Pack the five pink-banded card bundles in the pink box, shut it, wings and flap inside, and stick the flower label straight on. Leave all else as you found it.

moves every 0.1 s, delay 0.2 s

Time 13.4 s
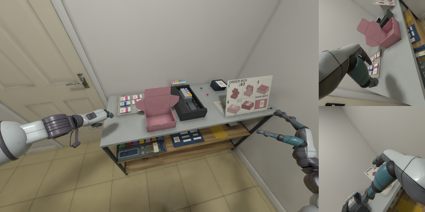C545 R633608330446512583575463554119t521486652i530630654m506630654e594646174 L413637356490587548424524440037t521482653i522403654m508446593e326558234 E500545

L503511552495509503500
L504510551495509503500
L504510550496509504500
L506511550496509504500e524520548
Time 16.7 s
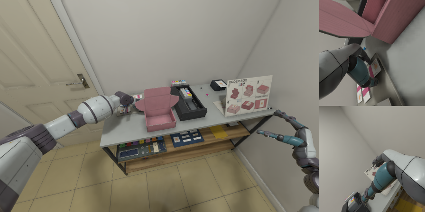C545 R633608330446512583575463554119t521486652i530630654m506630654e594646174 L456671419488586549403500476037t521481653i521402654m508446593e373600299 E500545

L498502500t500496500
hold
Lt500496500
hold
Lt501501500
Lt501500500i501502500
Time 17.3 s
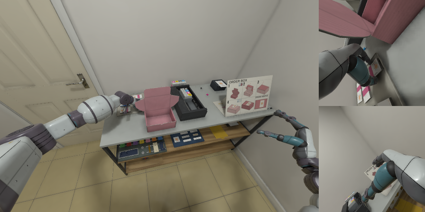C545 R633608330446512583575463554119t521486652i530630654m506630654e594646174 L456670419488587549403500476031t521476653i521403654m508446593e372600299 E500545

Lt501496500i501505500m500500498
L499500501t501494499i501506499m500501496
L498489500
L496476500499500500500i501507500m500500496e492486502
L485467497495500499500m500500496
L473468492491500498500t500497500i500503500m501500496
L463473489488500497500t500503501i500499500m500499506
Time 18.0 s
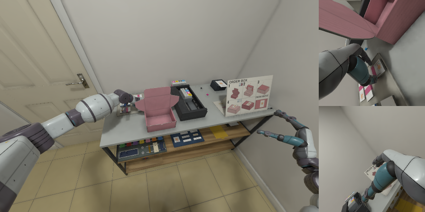C545 R633608330446512583575463554119t521486652i530630654m506630654e594646174 L455665419488587548403500476023t522471652i522409654m508447589e371597299 E500545

L475485492m500499507
L491496497496500499500t499500500i500502500m500499505
L500502500t499500500i500500501m500500502
Lt500499500
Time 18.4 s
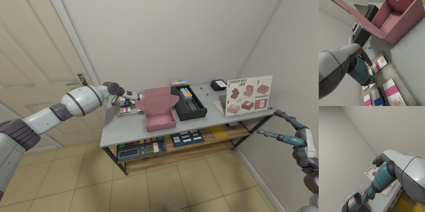C545 R633608330446512583575462554119t521486652i530630654m506630654e594646174 L444654415491592537403500476024t522472653i522409654m509446591e364590297 E500545

Lt500496500i500503500m500500499
Lt500501500i500502500m500500501
L503501501501500500500t500504500i499499499
L515507504505500501500t500509500i499493500m500500501
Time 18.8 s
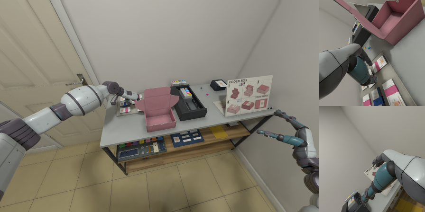C545 R633608330446512583575463554119t521486652i530630654m506630654e593646174 L443655415491593536403499476023t521471653i522410655m509446592e364590297 E500545

L526513507508501502500t500510500i499491500
L530514507509501503500
L524510506509500502500i500497500
L513506503
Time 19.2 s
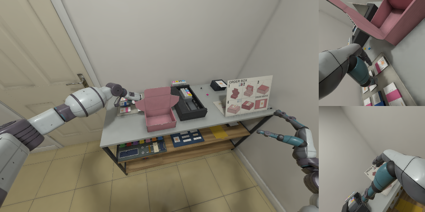C545 R633608330446512583575463554119t521486652i530630654m506630654e594646174 L449657417490590541403500477031t521478653i521406655m509446593e367592298 E500545

hold
L500500500
hold
hold
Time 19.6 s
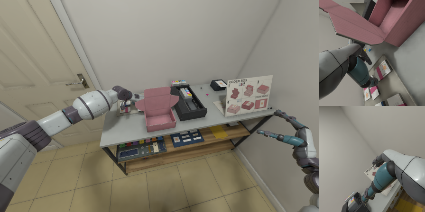C545 R633608330446512583575463554119t521486652i530630654m506630654e594646174 L456660419488587548403500477037t521481653i521403655m509446593e370595299 E500545

L500510500
L499519499500500501500
L499523499
L499518501
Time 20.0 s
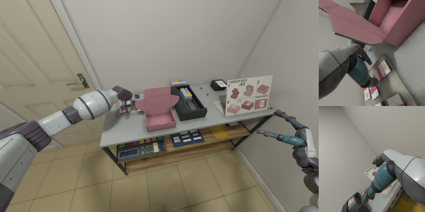C545 R633608330446512583575463554119t521486652i530630654m506630654e594646174 L456661419488587548403500477037t521482653i521403655m509446593e370596299 E500545

L500515500
L500512499
L500506500
L499504500
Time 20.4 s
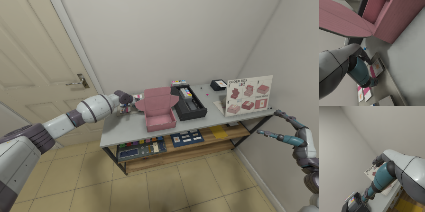C545 R633608330446512583575463554119t521486652i530630654m506630654e594646174 L455670419488587548403499477037t521482653i521403655m509446593e372599299 E500545

hold
hold
L499502500t500497500i500502500
L499501500t500494500i500505500
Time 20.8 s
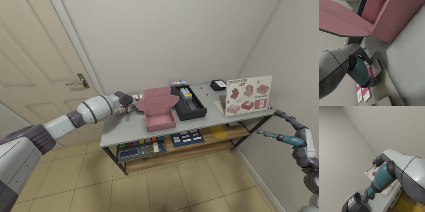C545 R633608330446512583575463554119t521486652i530630654m506630654e594646174 L456671419488586549403500477037t521482653i521403654m509446593e372600299 E500545

hold
Lt500496500
L499501500t501501500i501505500
Lt500501500i500501500
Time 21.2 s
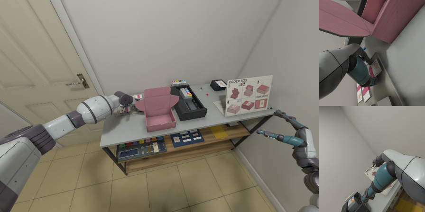C545 R633608330446512583575463554119t521486652i530630654m506630654e594646174 L456670419488587549403500477032t521477653i521404655m509446593e372600298 E500545

Lt501497500i501505500m500500498
Lt500494499i501506499m500501496
Li501507499
L499499500i501507499m500500496
L498488500t500496500m500500496e496491502
L495475500499500500500m500500496e491485502
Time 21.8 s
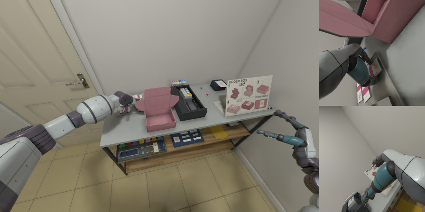C545 R633608330446512583575463554119t521486652i530630654m506630654e594646174 L456670419488587549403499477029t521475653i521405654m509447590e372600298 E500545

L485467497496500499500t500496500i500504500m500500496
L474470491491500498500t500496500i500503500m500500496
L464472490488500497500t500502501i500498501m500499508
L475484493t500502501i500498501
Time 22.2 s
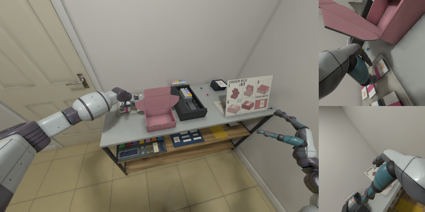C545 R633608330446512583575463554119t521486652i530630654m506630654e594646174 L453662417488588546403499477022t522471653i522411654m509446585e368595298 E500545

L491496497496501499500i500499500
Li500501500
hold
hold
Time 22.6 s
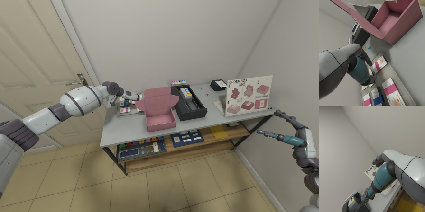C545 R633608330446512583575463554119t521486652i530630654m506630654e594646174 L443655414491593537403499478024t521472654i522410655m509446592e364590296 E500545

hold
L511506503504500501500t500502500i499498500
L523512506508500502500t500505500i499495500
L528515507509500502500t500509500i499492500
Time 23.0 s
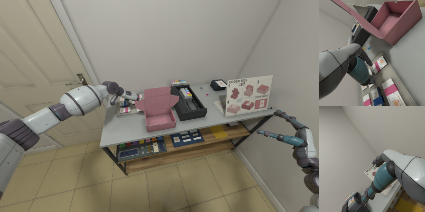C545 R633608330446512583575463554119t521486652i530630654m506630654e594646174 L443654414491593536403499478024t521473654i522411655m509445593e364589297 E500545

L525512507509500502500t500508500i499492500
L515507503i500495500
hold
hold
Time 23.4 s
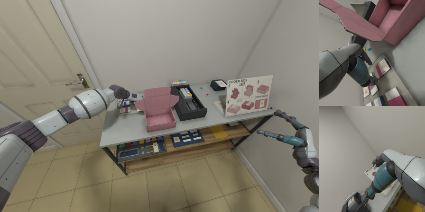C545 R633608330446512583575463554119t521486652i530630654m506630654e594646174 L453659418488588547403499477035t521480654i521404655m509445593e368594298 E500545

hold
L501501500
hold
L501501500
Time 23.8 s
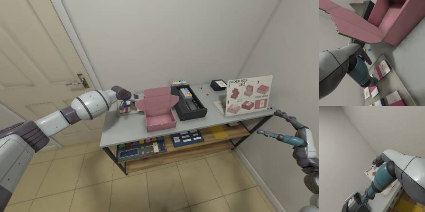C545 R633608330446512583575463554119t521486652i530630654m506630654e594646174 L454660418488587548403499477038t521482654i521402655m509445593e369595298 E500545

L501501500
hold
hold
L500500500501500500500
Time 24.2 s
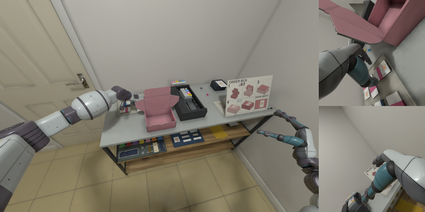C545 R633608330446512583575463554119t521486652i530630654m506630654e594646174 L454660418488587548403499477038t521482654i521402655m509445593e369595298 E500545

hold
L500505500
L500514501
L500521501
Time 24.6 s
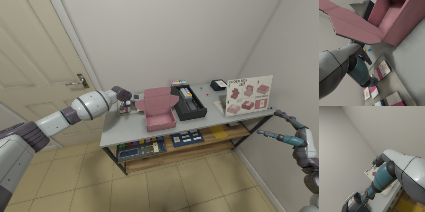C545 R633608330446512583575463554119t521486652i530630654m506630654e594646174 L455660418488586549403499477038t521482654i521402655m509445593e369595298 E500545

L500521501
L499516500
L500513499
L500508500
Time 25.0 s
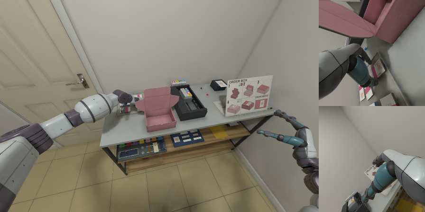C545 R633608330446512583575463554119t521486652i530630654m506630654e594646174 L454668418488586549403499477038t521482654i521402655m509445593e371598298 E500545

hold
L500503500500500500500
hold
hold
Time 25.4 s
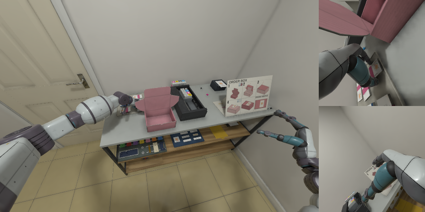C545 R633608330446512583575463554119t521486652i530630654m506630654e594646174 L455671418488586549403500477038t521482654i521402655m509445593e371600298 E500545

L500502501t501494500i501504500
L500500501t501493500i501505500
hold
Lt500495500i500505500
Lt500500499i500501500
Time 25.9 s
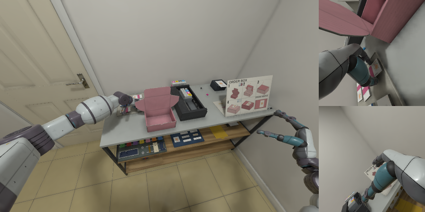C545 R633608330446512583575463554119t521486652i530630654m506630654e594646174 L455670418488586549403500477033t521478654i521404655m509445593e371600298 E500545

Lt500497499i500504500m500500499
Lt501494499i501506499m500501496
hold
Li501507499m500500496
L499498500m500500496
L499488500m500500496e495491502
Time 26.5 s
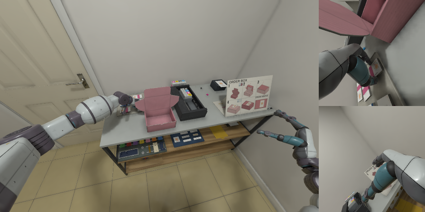C545 R633608330446512583575463554119t521486652i530630654m506630654e594646174 L455670418488586549403500477030t521476653i521406654m509446590e371600298 E500545

L497475499499500500500m500500496
L486468496495500499500t500495500i500504500m500500496
L473469492491500498500t500496500i500503500m500500497
L465472490489500497500t499502501i499498501m500500509
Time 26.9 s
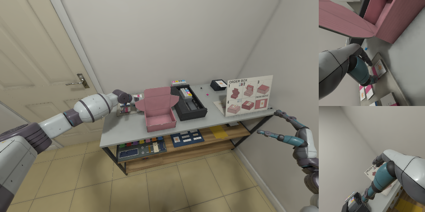C545 R633608330446512583575463554119t521486652i530630654m506630654e594645173 L454665418488586549403499477023t522472653i522411654m509446585e369596298 E500545

L475484493491500498500i500499501m500500508
Lt500503500m500499508
Lt500501500m500500503
Lm500500502
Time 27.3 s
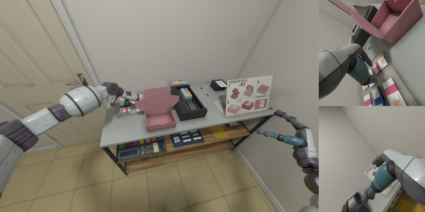C545 R633608330446512583575462554119t521486652i530630654m506630654e594646174 L443654414491592538403500477022t521472654i522411655m509446590e363589296 E500545

L499500500500500500500
L499500499
L498500499t500501500i500499500
L493502499501500500500t500505500i499495500
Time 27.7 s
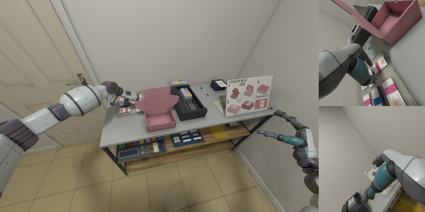C545 R633608330446512583575463554119t521486652i530630654m506630654e594645173 L442654414491593537403499478023t521473654i522412655m509446592e363589296 E500545

L487505498503500501500t500508500i499492500
L484506496503500501500t500511500i499490500
L483504496503500501500t500511500i500489500
L483504496503500501500t500511500i500489500
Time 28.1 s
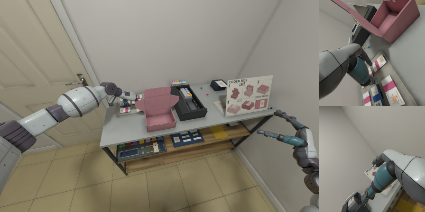C545 R633608330446512583575463554119t521486652i530630654m506630654e594645174 L440655414491592538403499477027t521475654i522409655m509446593e361590294 E500545

L484506496503500500500t500511500i500489500
L484506497503499500500t500512500i500489500
L484504497503499501500
L484505497503500501500
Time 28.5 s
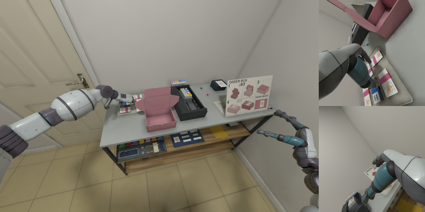C545 R633608330446512583575463554119t521486652i530630654m506630654e594645174 L432657412489590543403499477050t521490654i521394655m509446593e357590289 E500545

L484506496503500501500i500498499
L485505497503500501500
L487503497503500500500
L492503498
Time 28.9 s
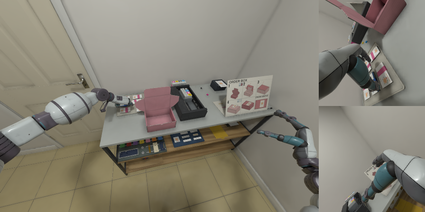C545 R633608330446512583575463554119t521486652i530630654m506630654e594645174 L425659411488588546403499477062t521498654i521386655m509446593e354590284 E500545

hold
hold
hold
hold
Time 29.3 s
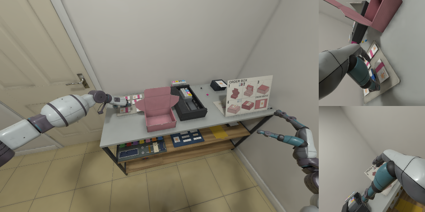C545 R633608330446512583575463554119t521486652i530630654m506630654e594645174 L422660410488586549403500476063t521499654i521385654m509446593e352590282 E500545

hold
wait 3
L499499500
hold
hold
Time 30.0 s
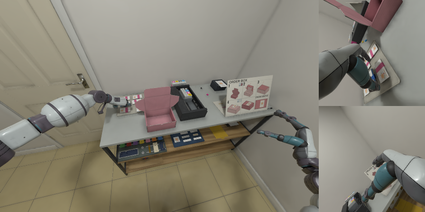C545 R633608330446512583575463554119t521486652i530630654m506630654e594645174 L422660410488586549403500476063t521499654i521385654m509446593e352590282 E500545

hold
L501512501e502501503
L501522501500499501500e505505504
L502523501
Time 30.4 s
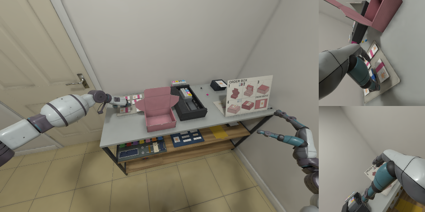C545 R633608330446512583575463554119t521486652i530630654m506630654e594645174 L421660410488586549403500476063t521499654i521385654m509446593e352590282 E500545

L502515502
L502511500
L503508500
L503506500
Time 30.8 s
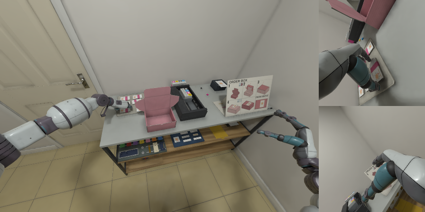C545 R633608330446512583575463554119t521486652i530630654m506630654e594645173 L422669411487586549403499476063t521499654i521385654m509446593e354593283 E500545

L503506500
L501504500
L500504500499500500500
Li501499501
